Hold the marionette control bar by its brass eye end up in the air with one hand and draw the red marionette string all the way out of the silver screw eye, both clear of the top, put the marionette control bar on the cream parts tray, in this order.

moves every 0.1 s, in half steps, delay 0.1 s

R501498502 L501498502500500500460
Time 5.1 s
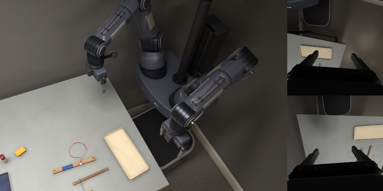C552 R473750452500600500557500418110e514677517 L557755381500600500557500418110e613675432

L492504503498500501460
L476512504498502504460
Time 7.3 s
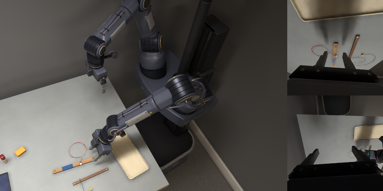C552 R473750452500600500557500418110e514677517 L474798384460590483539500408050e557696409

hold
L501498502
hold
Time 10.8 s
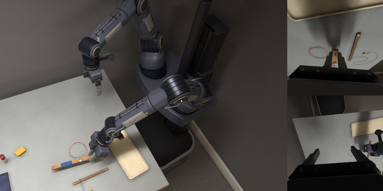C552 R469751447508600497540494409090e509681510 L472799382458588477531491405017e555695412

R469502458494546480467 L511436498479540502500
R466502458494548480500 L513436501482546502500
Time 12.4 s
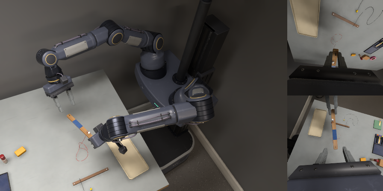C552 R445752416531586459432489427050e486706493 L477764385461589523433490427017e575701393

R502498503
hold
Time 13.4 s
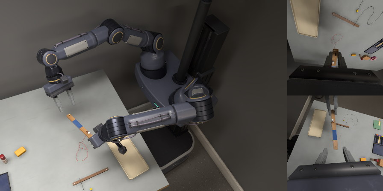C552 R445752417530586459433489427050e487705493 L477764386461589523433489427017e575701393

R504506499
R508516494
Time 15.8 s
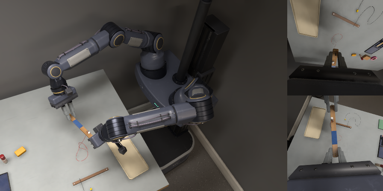C552 R449764411531586459433489426016e488707490 L477764385461589523432490427017e575701393

hold
R501498502
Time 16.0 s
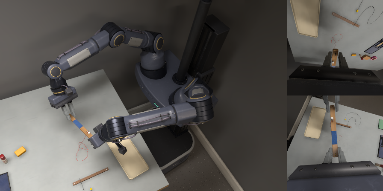C552 R449764412531586460433490426016e488707490 L477764385461589523433490427032e575701393

L504494502
L507486500
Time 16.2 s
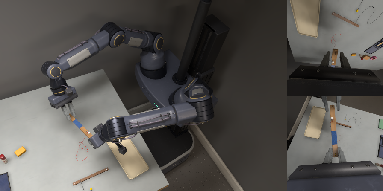C552 R449764411531586460433490426016e488707490 L477764385461589523433490427032e576701393

L509476499498496497500
L509468499495492493500
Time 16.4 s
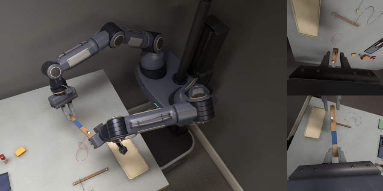C552 R449764411531586460433490426016e488707490 L478762385461589523433490427032e576700394

L503468508491484487500
L494476516487476477500
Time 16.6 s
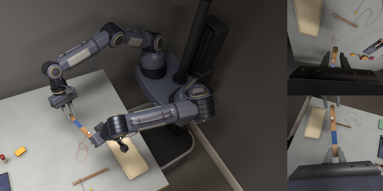C552 R449764411531586460433490426016e488707490 L479759385463591520436490424032e575698396

L485484525484470472500
L480488528481468469500
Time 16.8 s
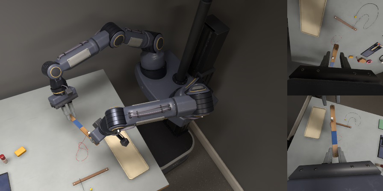C552 R449764411531586460433489426016e488707490 L478757387470595512442492419032e570696400

L480488528480468467500
L482486527483468468500
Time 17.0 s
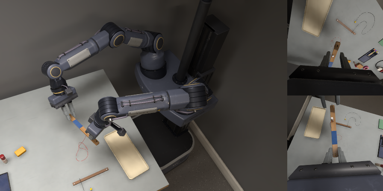C552 R449764411531586460433489426016e488707490 L475756389480598502451492413032e562695405

L486488522485474474500
L493492515489482483500
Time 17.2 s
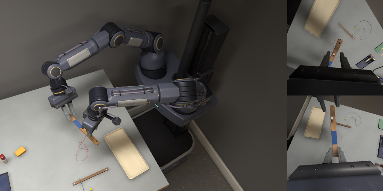C552 R449764411531586460433489426016e488707490 L473754392491599495461492408032e555697410

L497498509494490492500
L501502504
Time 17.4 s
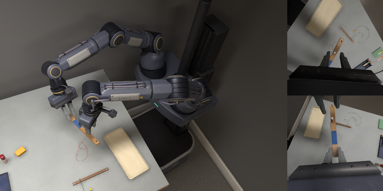C552 R449764411531586460433489426016e488707490 L473754393497600491466490407032e552697412

hold
L503500501500500500500
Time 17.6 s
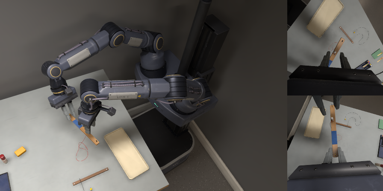C552 R449764411531586460433489426016e488707490 L472754393497600491466490406032e552697412

hold
hold
L501504502500500500497
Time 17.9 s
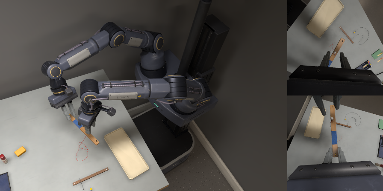C552 R449764411531586460433489426016e488707490 L472754393497600491466490406032e552697412

L501512502
L500522500499502498500
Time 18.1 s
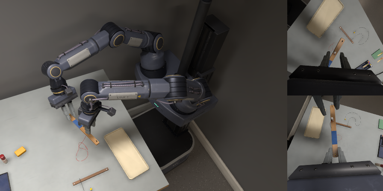C552 R449764411531586460433489426016e488707490 L472755393498600491466491406032e552698411

L502528499e495514489
L502530499
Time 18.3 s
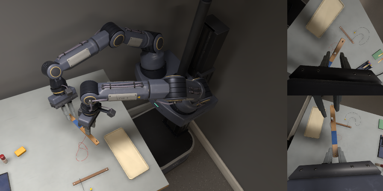C552 R449764411531586460433489426016e488707490 L472758393498600490465490407029e551699411

L502526499500500500497
L501518502
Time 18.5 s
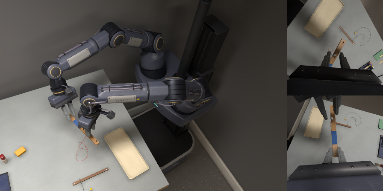C552 R449764411531586460433490426016e488707490 L472761393498600490465490407026e551700410

L501510502498500501497
hold
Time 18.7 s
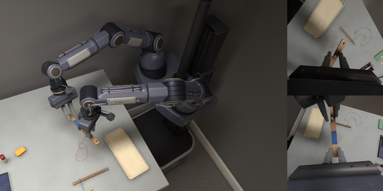C552 R449764411531586460433489426016e488707490 L472763393498600490465490407023e551700409

hold
hold
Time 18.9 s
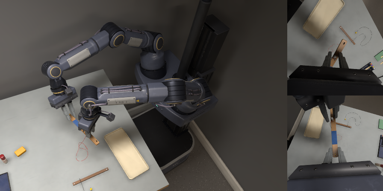C552 R449764411531586460433489426016e488707490 L472763392498599490465490407023e551700409

L501500502500500500497
hold
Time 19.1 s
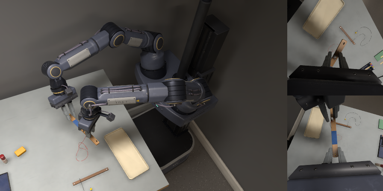C552 R449764411531586460433489426016e488707490 L472763392498599490465490407020e551700409

L504498502500500500497
L504498502
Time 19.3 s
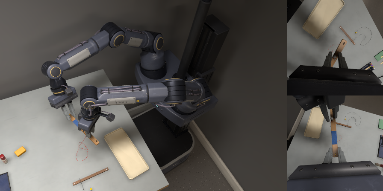C552 R449764411531586460433489426016e488707490 L472763392498599490465490407017e551700409

L501498502500500500497
hold
